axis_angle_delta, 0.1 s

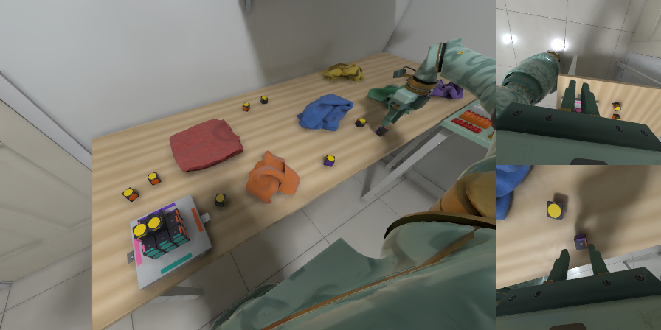R 378 -747 67, 1 1 -100, -11 -99 -1, 36. L 373 311 183, -1 0 -100, 100 -8 -1, 12. Base. Head -30 52. Camera 202 -38 451, 53 -31 -79, -50 -87 0

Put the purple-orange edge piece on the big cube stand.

right position: 0.1 -0.2 -0.1; rotation: -0.81 0.51 -0.31 0.5
left position: 0.0 0.0 0.0
base: 0.0 0.0 0.0
